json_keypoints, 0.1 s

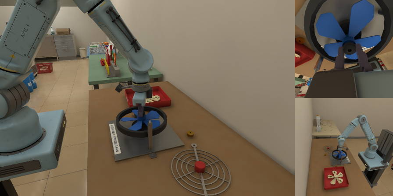R 514 -45 105, 0 0 -100, -38 -92 0, 27. Base. Camera 356 -621 429, 28 87 -41, 95 -31 -2
{"arm": {"points": [514.6, -44.6, 225.3, 523.4, -23.1, 105.3, 505.6, -66.2, 105.3]}, "base": [0.0, 0.0, 0.000]}

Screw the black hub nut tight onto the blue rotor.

{"arm": {"points": [519.7, -48.9, 224.3, 534.2, -36.9, 104.3, 504.9, -60.7, 104.3]}, "base": [0.0, -0.1, 0.000]}
